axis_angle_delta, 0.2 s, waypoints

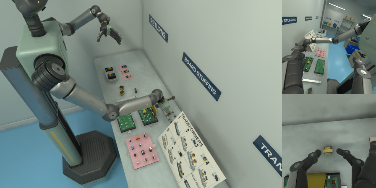R 721 -202 73, 44 0 -90, 0 -100 0, 41, tips 0 -30 145, 23 102 129, 0 28 147, -23 102 129. L 413 192 507, -5 -98 -22, -98 0 21, 126, tips 0 76 145, 23 -74 147, 0 -74 147, -23 -74 147. Base. Camera 267 -902 1125, 22 64 -73, 94 -33 0

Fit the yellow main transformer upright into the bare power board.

right position: 0.1 0.4 -0.4; thumb: 0.0 0.0 0.0; index: 0.0 0.0 0.1; middle: 0.0 0.0 0.0; ring: 0.0 0.0 0.1
left position: 0.0 0.0 0.0; rotation: 0.99 0.15 0.02 0.2
base: 0.0 0.0 0.0
